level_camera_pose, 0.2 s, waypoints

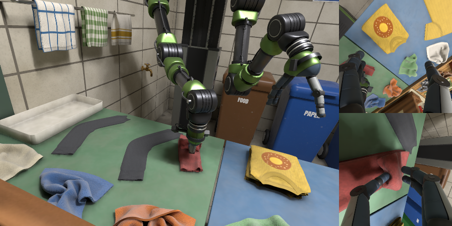R 122 424 652, 2 74 67, 2 -67 74, 26, tips 0 -22 145, 12 21 146, -12 21 146. L 387 192 523, 7 99 -16, 38 -17 -91, 126, tips 0 75 145, 12 -74 147, -12 -74 147. Base. Camera 1273, 4 43 90, 100 -8 0
R530606413502574567502433574026t500500500i500500500m500500500 L597548381507599484538483409126t500500500i500500500m500500500 B500500500

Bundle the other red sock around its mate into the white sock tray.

R530601411502585553504447585027t500500501
